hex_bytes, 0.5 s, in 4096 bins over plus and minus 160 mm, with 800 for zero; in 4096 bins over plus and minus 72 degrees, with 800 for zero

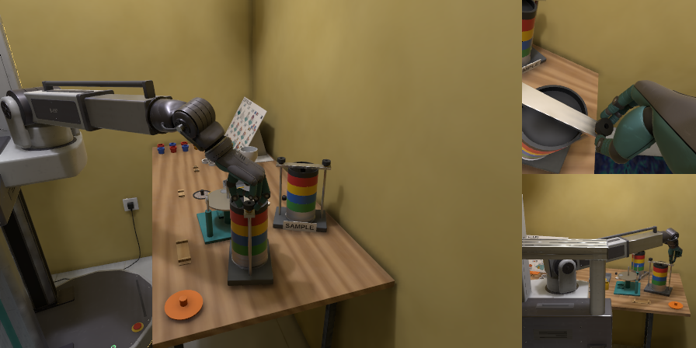R -28 356 638, -1 100 0, 99 1 -12, 25, tips 15 27 122, 24 66 123, 7 68 123, -8 31 77, -18 32 69. Base. Camera 1376, 0 40 91, 100 0 0

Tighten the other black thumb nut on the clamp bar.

7FD8038127F58007DEF1480D8B67BD7EA79C7E87F379D7DC8007F57D38107EF7C4800800800
